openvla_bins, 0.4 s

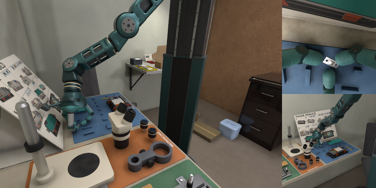R -260 137 598, -1 92 38, -11 -38 92, 22, tips 0 -20 136, 17 10 136, -17 10 136. Base. Camera 1160, 2 -92 -38

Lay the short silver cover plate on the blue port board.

128 129 128 128 128 128 34 128 130 129 126 127 129 130 128 129 128 128 128
